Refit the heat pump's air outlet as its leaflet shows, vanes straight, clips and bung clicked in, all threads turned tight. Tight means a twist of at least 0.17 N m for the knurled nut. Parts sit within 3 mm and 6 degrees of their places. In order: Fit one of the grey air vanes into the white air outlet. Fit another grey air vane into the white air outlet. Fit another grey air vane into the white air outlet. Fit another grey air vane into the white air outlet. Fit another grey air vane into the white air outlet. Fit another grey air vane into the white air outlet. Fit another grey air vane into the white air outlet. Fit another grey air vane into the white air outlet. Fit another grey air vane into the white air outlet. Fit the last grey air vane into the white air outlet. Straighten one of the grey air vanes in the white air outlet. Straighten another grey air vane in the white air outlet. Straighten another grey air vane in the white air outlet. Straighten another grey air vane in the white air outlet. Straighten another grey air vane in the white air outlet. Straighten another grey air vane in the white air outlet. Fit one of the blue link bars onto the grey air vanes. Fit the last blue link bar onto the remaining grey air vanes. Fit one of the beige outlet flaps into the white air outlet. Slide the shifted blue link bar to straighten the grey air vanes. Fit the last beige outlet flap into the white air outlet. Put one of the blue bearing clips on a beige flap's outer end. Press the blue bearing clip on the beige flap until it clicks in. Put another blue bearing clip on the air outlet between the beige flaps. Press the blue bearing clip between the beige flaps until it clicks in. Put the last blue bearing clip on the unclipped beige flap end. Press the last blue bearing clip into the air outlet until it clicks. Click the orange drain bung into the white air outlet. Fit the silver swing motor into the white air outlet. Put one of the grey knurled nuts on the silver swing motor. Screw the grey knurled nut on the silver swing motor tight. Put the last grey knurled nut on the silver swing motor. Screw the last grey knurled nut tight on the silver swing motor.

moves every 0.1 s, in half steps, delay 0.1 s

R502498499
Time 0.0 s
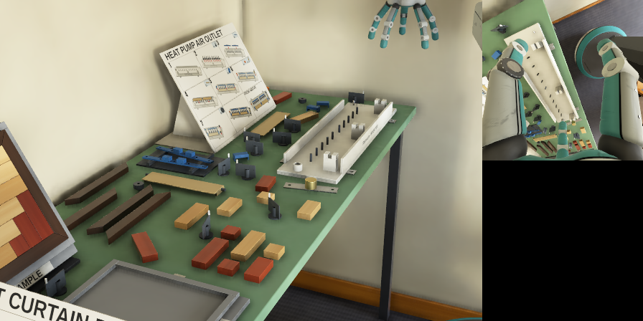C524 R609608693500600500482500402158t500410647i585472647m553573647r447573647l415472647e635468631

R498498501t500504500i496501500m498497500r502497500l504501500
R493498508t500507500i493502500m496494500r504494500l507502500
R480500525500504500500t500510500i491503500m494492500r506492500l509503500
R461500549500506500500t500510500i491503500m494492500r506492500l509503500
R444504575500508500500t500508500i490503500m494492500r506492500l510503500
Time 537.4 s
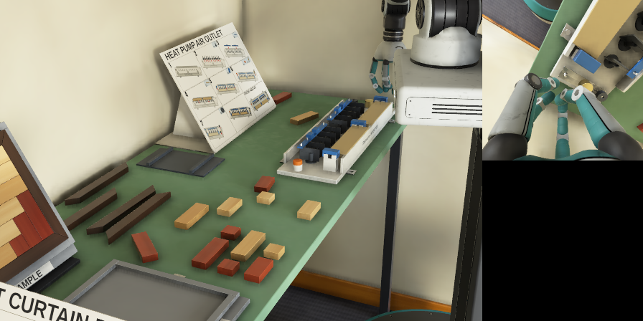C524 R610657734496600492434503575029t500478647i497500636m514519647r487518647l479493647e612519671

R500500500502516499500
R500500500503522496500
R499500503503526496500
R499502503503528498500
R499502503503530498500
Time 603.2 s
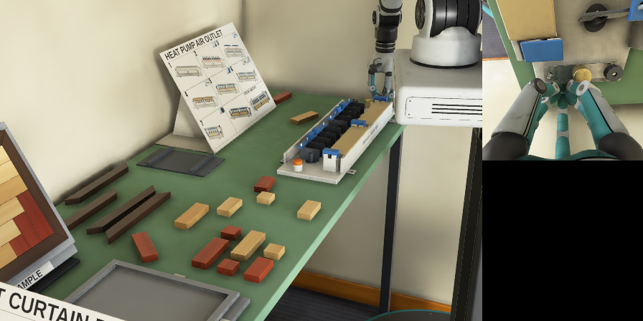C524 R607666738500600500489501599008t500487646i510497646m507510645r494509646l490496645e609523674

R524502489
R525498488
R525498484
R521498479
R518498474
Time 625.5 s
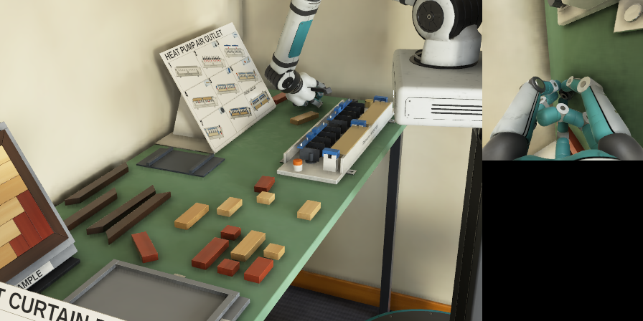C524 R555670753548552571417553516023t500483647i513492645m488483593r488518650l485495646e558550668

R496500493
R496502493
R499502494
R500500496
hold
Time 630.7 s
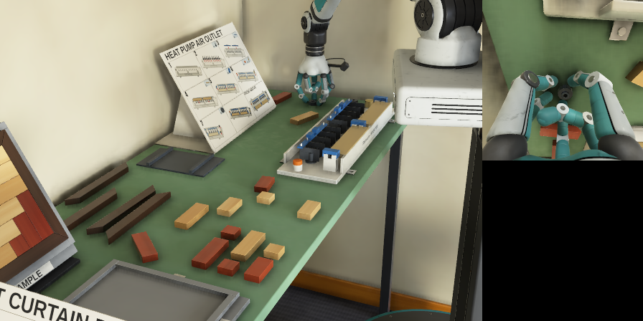C524 R555671755500600500402500478033t500473647i526492647m488483593r485521647l475492647e582545680

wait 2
Ri496501500r503496500
hold
Ri496501500r503496500
Ri496501500
hold
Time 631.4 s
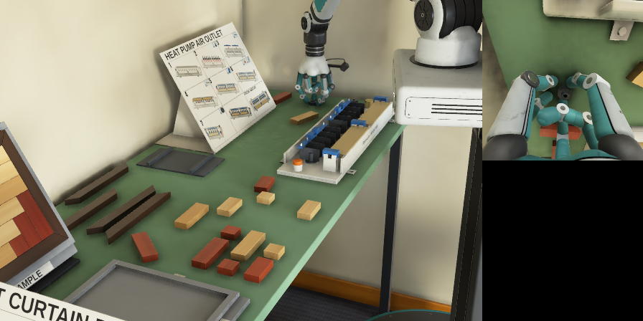C524 R555671755500600500402500478030t500473647i522493647m488483593r488517647l475492647e582545680

hold
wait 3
Ri496501500r502497500
hold
Rr502497500
Ri495503499r503496499
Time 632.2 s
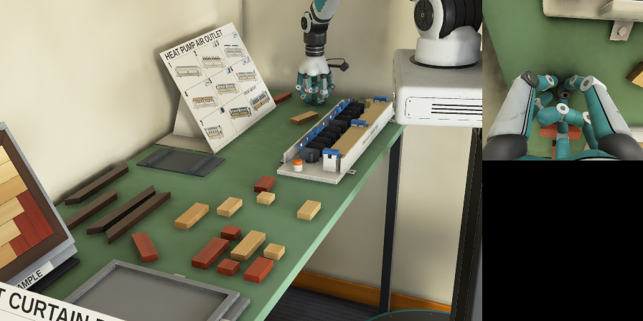C524 R555671755500600500402500478028t500473647i518494647m488483593r489515647l475492647e582545680

Ri494503498r504496499
Ri494504498r504495498
Ri493505496r506494497
Ri492506496r507493496
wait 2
R501494497
R501490497502500499500
R501484497509500495500
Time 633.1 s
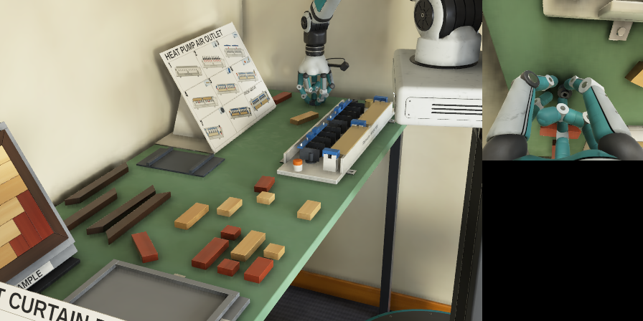C524 R555671755500600500402500478028t500473647i517494648m488483593r489514648l475492647e582545680

R501484497516500487500
R500488496526500476500
R500494496535500469500
R497496495539500467500
R497496495539500467500
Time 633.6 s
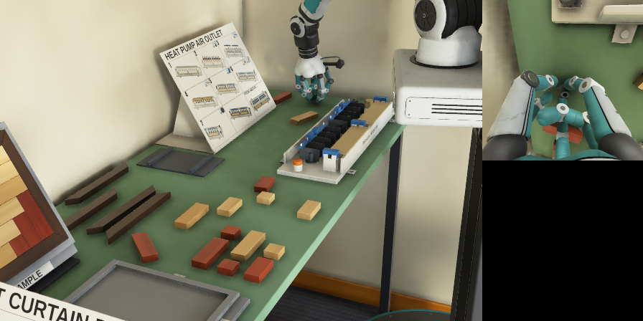C524 R556668755519596521405523480028t500473647i517495648m488483593r489514648l475492647e577539675

R497496495539500467500
R497498495541500463500
R497500495546500460500
R497500495548498459500
R498500497546498460500
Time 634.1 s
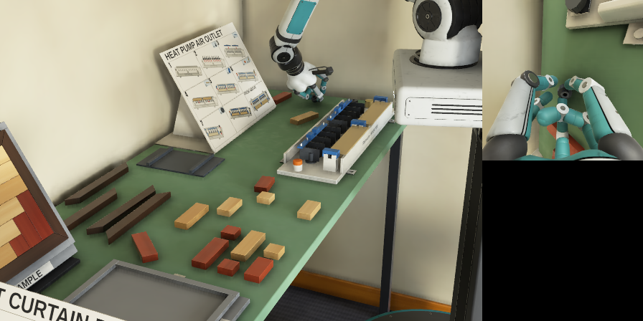C524 R555668755547571553418557495028t500473647i517495648m488483593r489514648l475492646e564542669

R499500498542500465500
R499500498532500475500
R501500497521500484500
hold
hold
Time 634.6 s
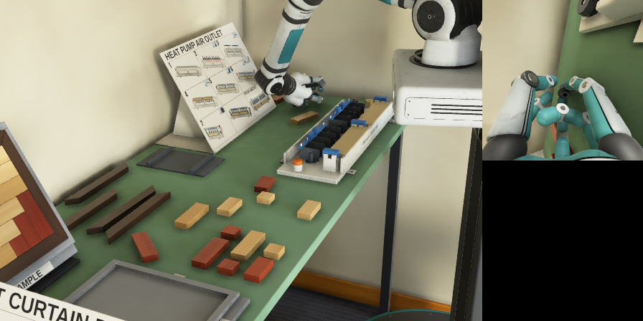C524 R555667755560541569434574513028t500473647i517495648m488483593r489514648l475492646e555557667

hold
hold
R501504497497500495500
R501510497493500492500
R502512499494500494500
R502508499
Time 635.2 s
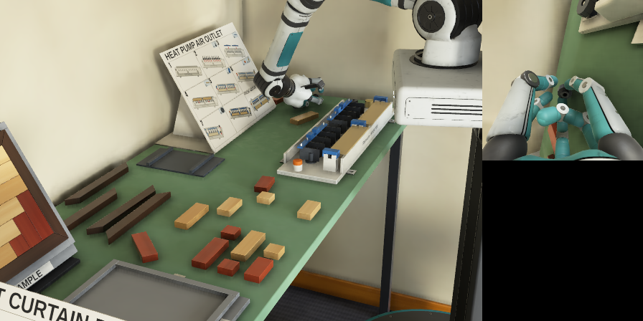C524 R555669755561541568437577511028t500473647i517495648m488483593r489514648l475492646e554560668

R501504497498500501500
R498500497497500504500
R497500495496500505500i498500498r502499498
R499500494494500506500r502500498
R499500494494500506500i498502498m499500500r503500498
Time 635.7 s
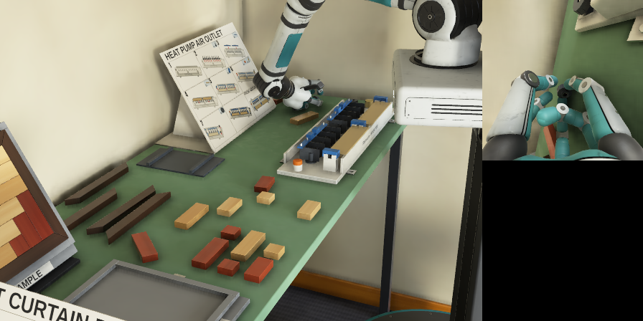C524 R555670754561544566435576509028t500473647i517493648m488483593r488515648l475492646e554559668

Ri496504497r505498497
R501496497498500501500i494505497r507496497
Ri493506496r507494496
hold
hold
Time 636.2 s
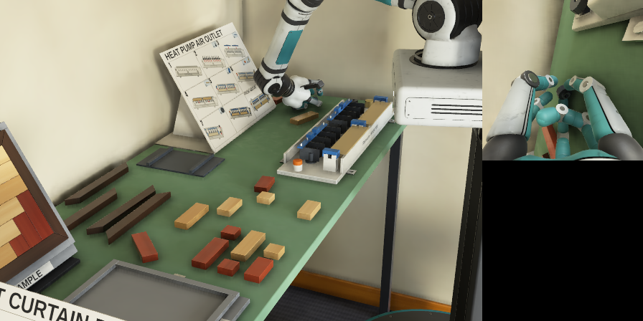C524 R554670754560547565434575507028t500473647i517494647m487483593r490516647l475492646e555558668

Ri497501499m501500500r501496499
R502496499i495501499r502493498
Ri494501498
R501496497i493502498r504494497
Ri493504496r507495496
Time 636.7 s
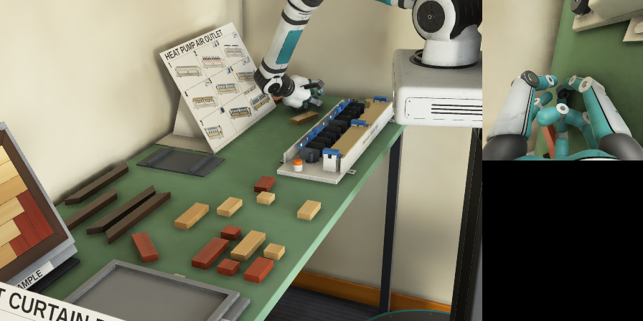C524 R555670754560547565434575507028t500473647i517493648m488483593r488513648l475492646e555558668

Ri493506496r510496496
Ri504499500r497504500
Ri504498500r496503500
Ri504497500r494501500
Ri504498500r496502500
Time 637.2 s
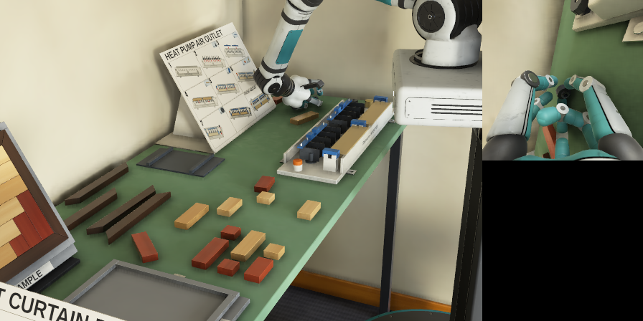C524 R554670754560547565434575507029t500473647i519492648m488483593r486515647l475492646e555557667

Ri505500500r498504500
Rr500505500
Ri503501499r501504499
hold
hold
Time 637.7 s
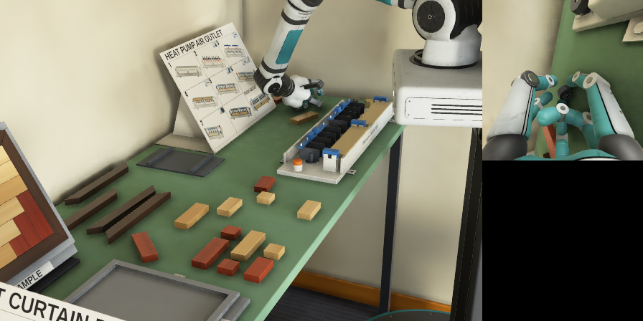C524 R554670754560547565434575507033t500473647i524492647m488483593r484520647l475492646e555557668

hold
R503494501492500507500
R504492503484500516500
R506492503472500525500
R510494501463500532500
R509492504457500538500r500501500
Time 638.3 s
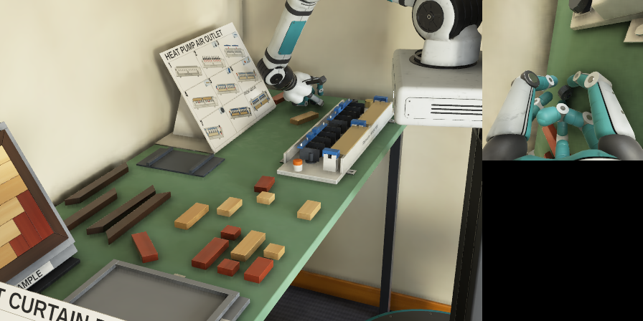C524 R555670754554560559427568499033t500473647i525492647m488483593r484521646l475492646e558551668

R510492506456502541500
R508494507458502540500
R508496507460500536500
R507496505462500535500
R507498505462500535500
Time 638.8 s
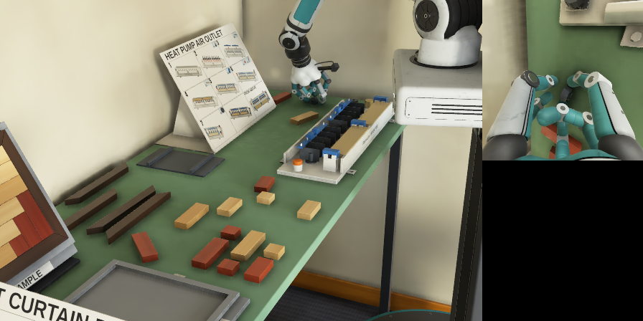C524 R556670755525593527408532478034t500473647i525492647m488483593r484522646l475492647e575540674

R507498505460500536500
R507500505462500535500
R505498502470500528500
R503498498481498520500
hold
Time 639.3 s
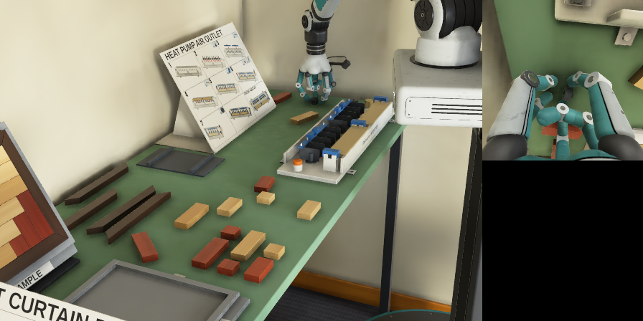C524 R557670756500600499403499474034t500473647i525492647m488483593r484522646l475492647e583545680

hold
hold
hold
R502500499498506501500
R502502499497510499500
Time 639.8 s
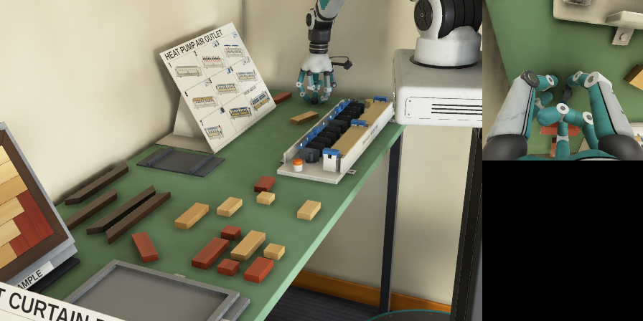C524 R557670756495600495403494475034t500473647i525492647m488483593r484522646l475492647e585547681

hold
hold
hold
R501498497i496501500r503497500
hold
Ri496502500r503496500
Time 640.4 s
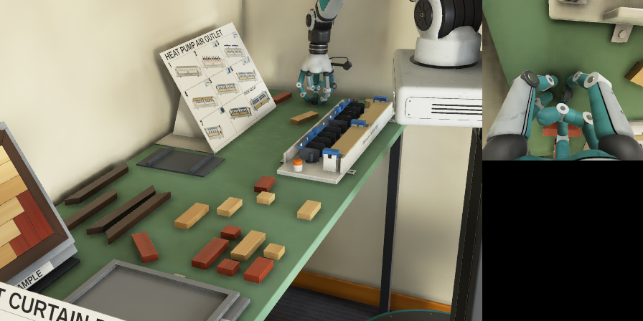C524 R557671756496600494403495478032t500473647i523492647m488483593r486520647l475492647e585547681

Ri497501500r502497500
hold
hold
Ri499500500
hold
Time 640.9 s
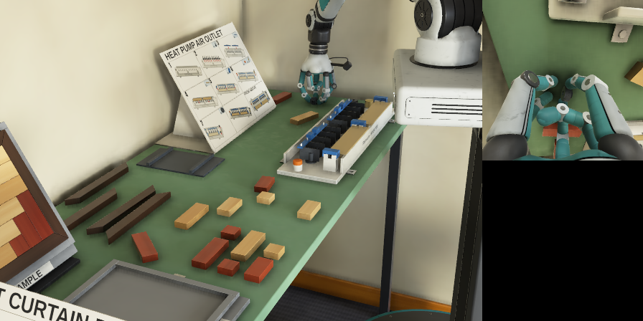C524 R557671756496600494403495478030t500473647i520493647m488483593r488517647l475492646e585547681

Rr500499500
hold
hold
Ri496501500r503496500
hold
hold
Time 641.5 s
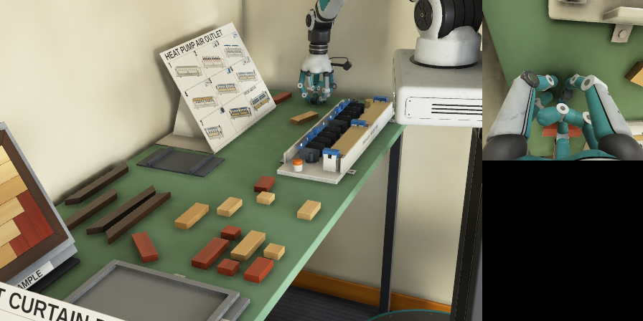C524 R557671756496600494403495478029t500473647i519494647m488483593r488516647l475492646e585547681

Ri494503499r504495499
Ri494503498r505495498
Ri493504497r506494497
Ri492505496r506494496
hold
Rr506495496
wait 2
R501494497
R501490497502500499500
R501488497509500495500
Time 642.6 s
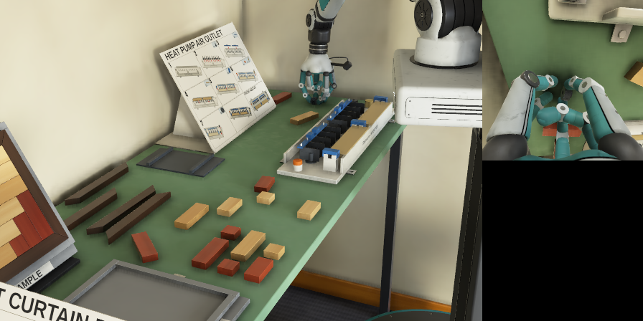C524 R557670756496600494403495478028t500473647i517494648m488483593r489515648l475492647e585547681

R500488496515500487500
R498492492526500476500
R496496493537500468500
R495496491540500466500
R495496491539500467500
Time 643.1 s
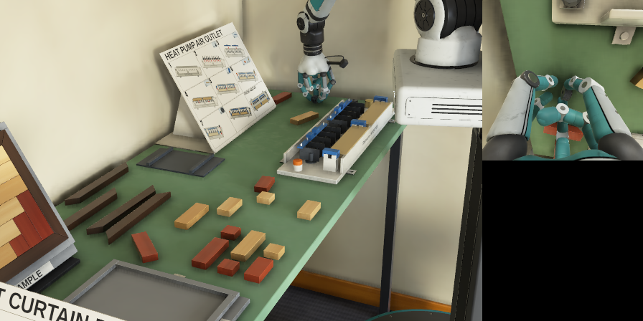C524 R557669755512599512403514479028t500473647i517494648m488483593r489515648l475492646e579540676

R495498491539500467500
R495500491540500466500
R494500494541500463500
R494500494543500462500
R496502493546500463500
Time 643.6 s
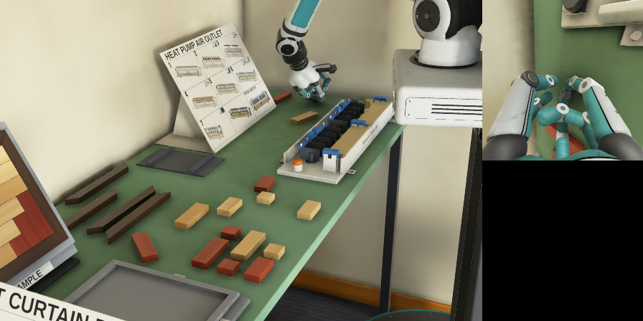C524 R556668755543577548415552492028t500473647i517494648m488483593r489515648l475492647e564543669

R497502495544500464500
R497500495534500472500
R498500497522500483500
R501498497511500491500
hold
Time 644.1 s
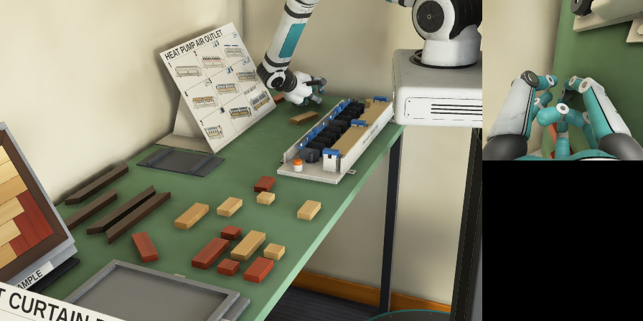C524 R555668754557549566430570509028t500473647i517494648m488483593r489515648l475492646e556554668

hold
hold
R502502499502500503500
R503508498503500505500
R503508498
